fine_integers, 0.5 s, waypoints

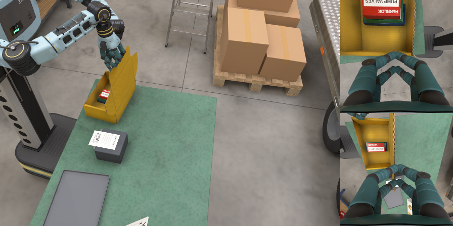R 560 -34 320, 19 0 -98, 98 0 19, 0, tips 18 -3 130, 19 8 131, -19 7 131, -19 -5 130. L 452 141 89, 1 -35 -94, -100 -1 -1, 0, tips 19 2 129, 19 -7 130, -19 -6 130, -19 3 130. Base. Camera 995 -854 1135, -14 61 -78, 96 29 6
55985,-3353,31969,21220,21251,2024,0,1849,-265,13013,1857,823,13133,-1857,665,13071,-1857,-452,12981,45221,14050,8891,20379,-20249,3725,0,1867,243,12937,1857,-653,12958,-1857,-609,12988,-1857,302,13012,0,0,0

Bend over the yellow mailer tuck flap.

49404,-3378,28945,20515,20540,3159,0,1849,2535,11013,1857,-3377,9533,-1857,-3435,9571,-1857,3349,9681,45139,14107,8550,20380,-20293,3581,59,1867,-2471,11007,1857,3276,9615,-1857,3301,9628,-1857,-3550,9445,-2,4,-3
